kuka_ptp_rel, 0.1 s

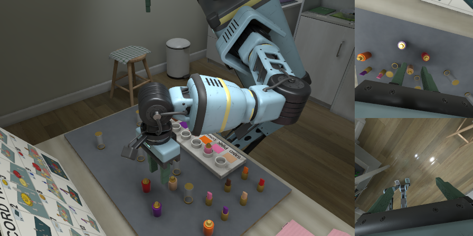R joints 8 125 39 110 123 -88 38, 438 -345 246, 0 0 -100, 0 -100 0, 110. L joints -28 88 66 86 90 -97 30, 398 641 94, -1 -1 -100, 57 -82 1, 38. Torso joints 336. Base. Camera 384 1123 614, -5 -81 -59, -100 6 0

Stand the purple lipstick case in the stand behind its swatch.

R: PTP_REL {A1 0.05, A2 -0.05, A3 -0.01, A4 0.04, A5 -0.01, A6 -0.02, A7 0.01}
L: PTP_REL {A1 -0.29, A2 1.12, A3 -0.95, A4 -4.14, A5 0.50, A6 1.10, A7 -3.15}
